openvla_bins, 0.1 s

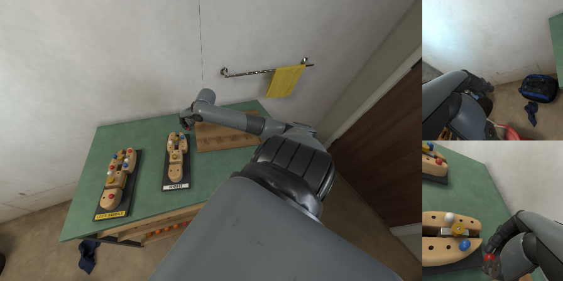R -119 -68 738, 0 64 77, -86 -39 33, 10, tips 17 33 123, 25 59 124, 6 60 125, -14 42 56. L -559 332 78, 0 64 77, 79 47 -39, 96, tips 17 13 122, 29 -106 123, 6 -107 125, -18 -107 121. Base. Head -52 50. Camera 629, 0 -64 -77

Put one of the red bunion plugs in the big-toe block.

107 131 129 128 127 127 0 128 128 128 128 128 128 128 128 128 128 128 128 128 128 128 128 128 128 255 128 128 128 128 128 128 128 128 128 128 128 128 128 128 128 128 128
